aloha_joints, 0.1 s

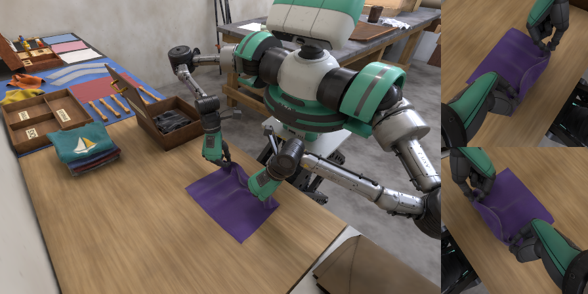R joints 86 61 -90 135 81 -69 56, 302 -85 51, -54 7 -84, 78 42 -47, 0, tips 15 42 122, 17 54 124, 6 45 63, -10 43 56, -22 42 51. L joints 60 59 -65 137 74 -79 53, 296 80 48, -53 -8 -84, -77 45 45, 0, tips 16 -42 122, 17 -54 124, 6 -45 63, -10 -43 56, -22 -41 51. Torso joints 223. Base. Camera 749 384 641, -51 -59 -63, -75 66 0
[1.045, 1.026, -1.127, 2.386, 1.295, -1.372, 0.917, 0.00, 0.016, -0.042, 0.122, 0.017, -0.054, 0.124, 0.006, -0.045, 0.063, -0.010, -0.043, 0.056, -0.022, -0.041, 0.051, 1.510, 1.072, -1.572, 2.363, 1.421, -1.201, 0.970, 0.00, 0.015, 0.042, 0.122, 0.017, 0.054, 0.124, 0.006, 0.045, 0.063, -0.010, 0.043, 0.056, -0.022, 0.042, 0.051, 0.223, 0.000, 0.000, 0.000]

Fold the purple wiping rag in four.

[1.040, 1.032, -1.127, 2.396, 1.297, -1.372, 0.923, 0.00, 0.016, -0.042, 0.122, 0.017, -0.052, 0.122, 0.006, -0.044, 0.069, -0.010, -0.042, 0.062, -0.021, -0.040, 0.056, 1.505, 1.078, -1.573, 2.376, 1.418, -1.199, 0.978, 0.00, 0.016, 0.042, 0.121, 0.017, 0.052, 0.122, 0.006, 0.044, 0.069, -0.010, 0.041, 0.062, -0.021, 0.040, 0.056, 0.223, 0.000, 0.000, 0.000]
